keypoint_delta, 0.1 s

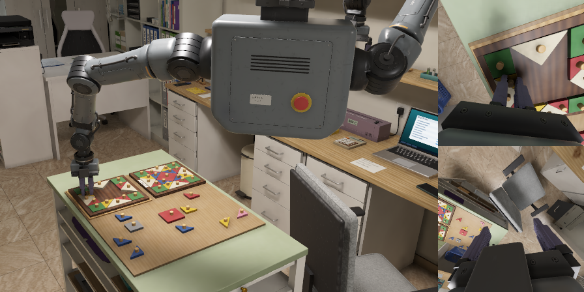R 459 336 1579, 0 100 0, 99 0 -17, 94. L -472 830 1516, 0 100 0, 99 0 15, 18. Base. Camera 866, 1 39 92, 100 -2 0

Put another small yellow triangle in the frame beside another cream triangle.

R500500500 L500494500508500501492500499 B500500500
